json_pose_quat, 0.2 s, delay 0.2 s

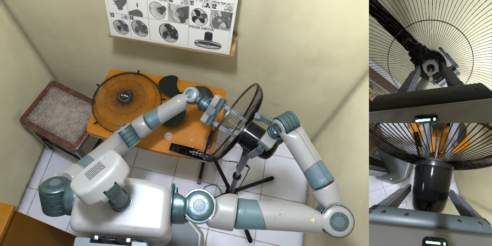R 382 -476 983, 13 16 -98, 83 -56 2, 128. L 436 -396 988, -56 -83 -2, 67 -47 58, 68. Base. Camera -163 -246 2259, 43 6 -90, 8 -100 -3
{"right": {"position": [0.382, -0.476, 0.983], "rotation": [0.041, -0.879, -0.466, -0.093], "gripper": 0.128}, "left": {"position": [0.436, -0.396, 0.988], "rotation": [0.500, 0.702, 0.127, -0.491], "gripper": 0.068}, "base": [0.000, 0.000, 0.000]}

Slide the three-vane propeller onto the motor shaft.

{"left": {"position": [0.480, -0.331, 0.989], "rotation": [0.500, 0.703, 0.127, -0.490]}}
